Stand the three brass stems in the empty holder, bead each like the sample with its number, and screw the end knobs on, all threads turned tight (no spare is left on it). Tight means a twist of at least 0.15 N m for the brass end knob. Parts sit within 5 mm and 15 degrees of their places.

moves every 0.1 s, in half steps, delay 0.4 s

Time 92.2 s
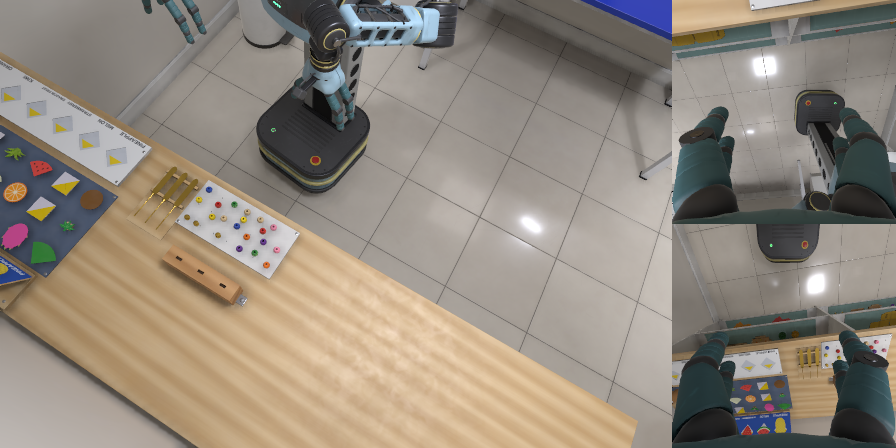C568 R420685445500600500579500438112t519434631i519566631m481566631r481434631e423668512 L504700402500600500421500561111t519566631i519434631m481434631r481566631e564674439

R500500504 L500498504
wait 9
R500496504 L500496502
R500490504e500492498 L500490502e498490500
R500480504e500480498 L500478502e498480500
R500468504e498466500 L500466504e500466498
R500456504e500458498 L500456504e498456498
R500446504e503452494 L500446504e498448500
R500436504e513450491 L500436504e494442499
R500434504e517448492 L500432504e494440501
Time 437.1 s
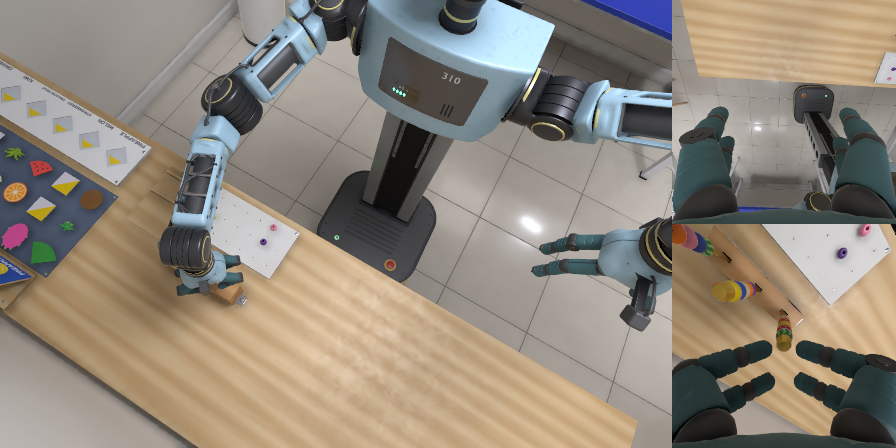C568 R449728307500600500590500544019t519482609i519518609m481517609r481483609e459677383 L597641287500600500411500546111t519566631i519434631m481434631r481566631e650615334

hold
R500500502
hold
hold
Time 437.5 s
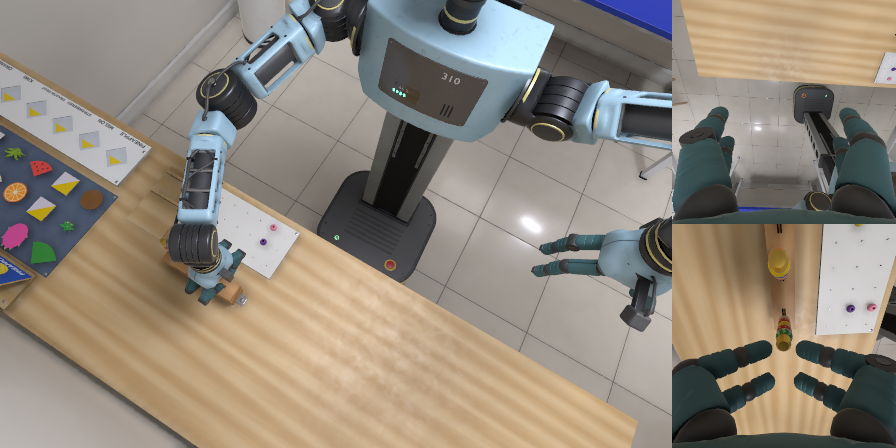C568 R451728308500600500551500586019t519482609i519518609m481517609r481483609e457677385 L597641287500600500411500546111t519566631i519434631m481434631r481566631e650616334

Rt500505499i500495500m500495500r500505500
R500498502500502500500
R500498502500504500500t500505500m500495500r500505500
R500498502500506500500t500505500i500495500m500495500r500505500
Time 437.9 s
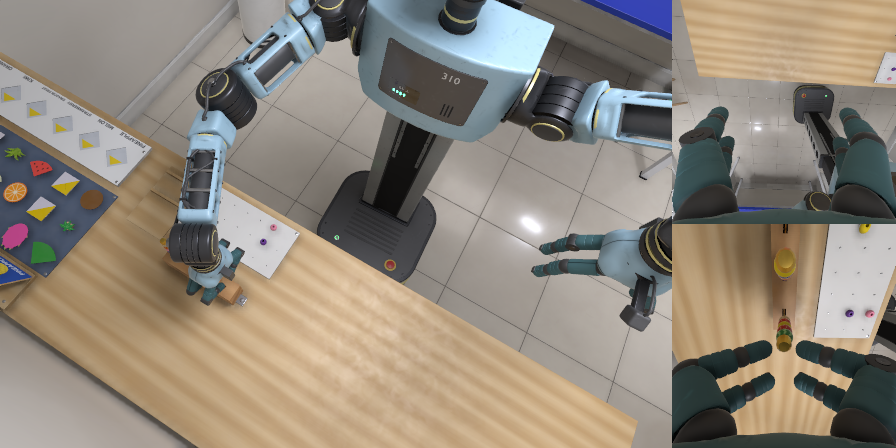C568 R451728308500600500548500588019t519482609i519518609m481517609r481483609e457676385 L597641287500600500411500546111t519566631i519434631m481434631r481566631e650615334

R500498502498510500500t500505500i500495500m500495500r500505500
R498498500498516500500t500505500m500495500r500505500
R496500498500536500500t500501500i500500501m500495500r500505500
R494500495500562500500t500499500i500501500m500495500r500505500
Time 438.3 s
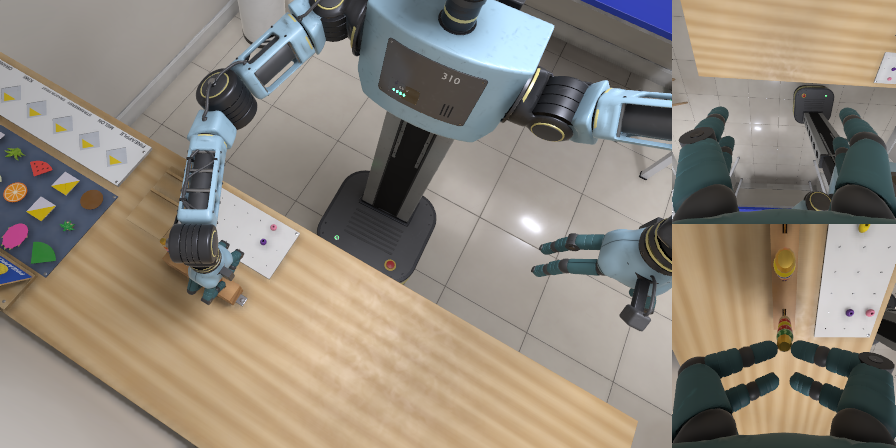C568 R451728308500600500550500587010t519487609i519514609m481513609r481488609e457676385 L597641287500600500411500546111t519566631i519434631m481434631r481566631e650615334

R489500493500592500500t500503498i500495497m500497498r500503498
R485500492500616500500m500498497r500502497
R481500494500630500500t500504498m500497497r500502497
R478500498500636500500i500494497m500497497r500503497
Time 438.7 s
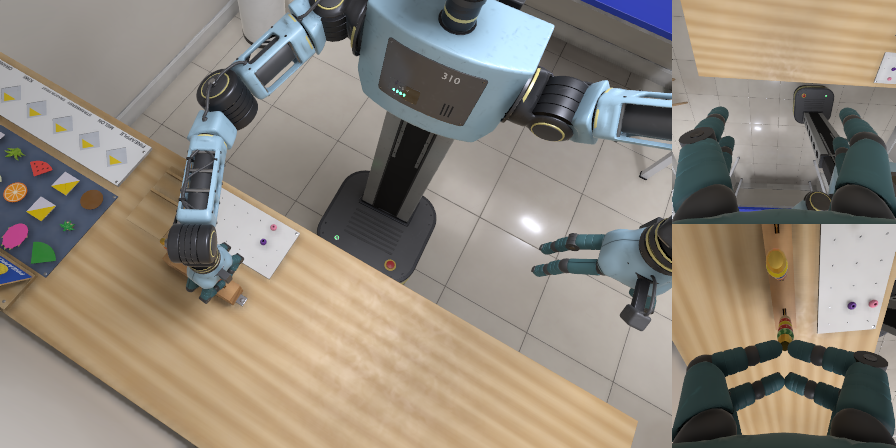C568 R451728308500600500561500579004t519491610i519511610m481507609r481493609e457676385 L597641287500600500411500546111t519566631i519434631m481434631r481566631e650615334

R480500502500636500500t500504497i500494496m500496497r500504497
R479500508500636500500t500505497i500493496
R479500512500638500500e498500502
R480500516500638500500i500492494m500495496r500505496
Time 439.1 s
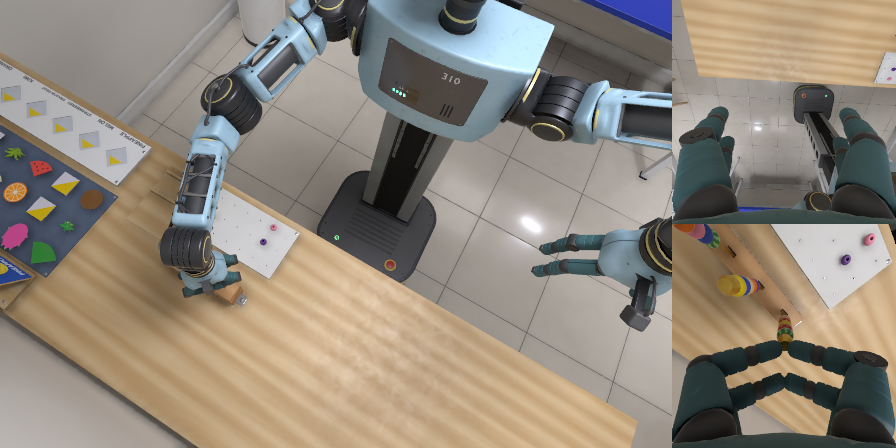C568 R448728306500600500597500523003t519491609i519511609m481507608r481494608e459677382 L597641287500600500411500546111t519566631i519434631m481434631r481566631e650615334

R484500518500638500500
R488500521500636500500t500506496i500490494m500494496r500506496
R493500523500636500500
R497500524500636500500t500507495i500489492m500493495r500507495
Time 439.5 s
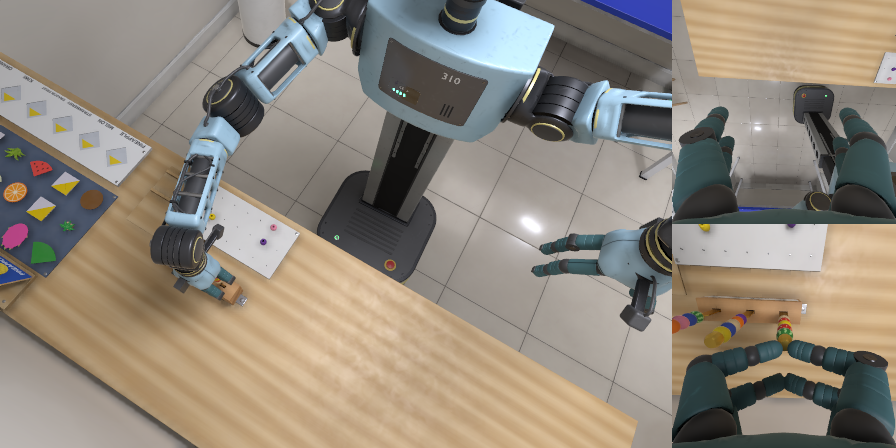C568 R444728307500600500584500445003t519491609i519511609m481506608r481494608e460677382 L597641287500600500411500546111t519566631i519434631m481434631r481566631e650615334

R501502526500638500500
R503500525500638500500t500508494i500488491m500492494r500508494
R510500523500638500500
R512500519500638500500i500487490m500491493r500509493e501520512
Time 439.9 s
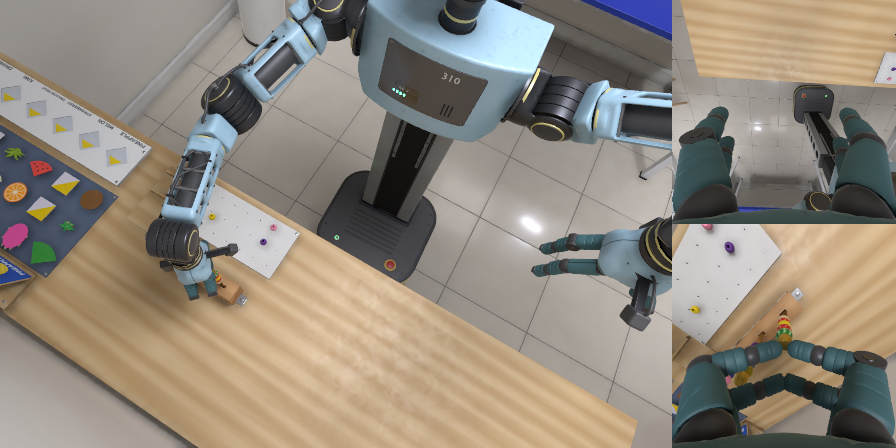C568 R442728310500600500518500402003t519491609i519511609m481506607r481495607e459680384 L597641287500600500411500546111t519566631i519434631m481434631r481566631e650615334

R516500518500638498500
R519500514500636498500t500509493i500486489m500490492r500510492
R519500510500626498500
R519500506502616500500t500510492i500485488m500489491r500511491
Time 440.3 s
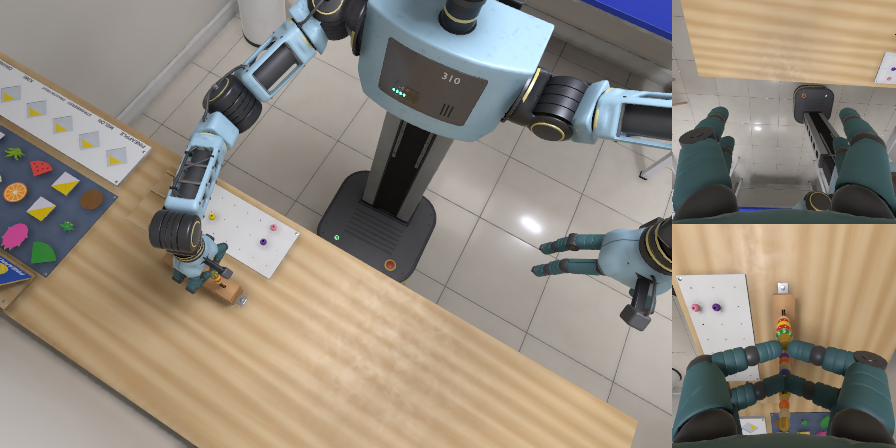C568 R443728314500600500440500420003t519491609i519511609m481506607r481495607e458684388 L597641287500600500411500546111t519566631i519434631m481434631r481566631e649615334

R516500502502600500500
R514500500500584500500t500511491i500484486m500488490r500512490
R510500499500564500500
R508500501500546500500
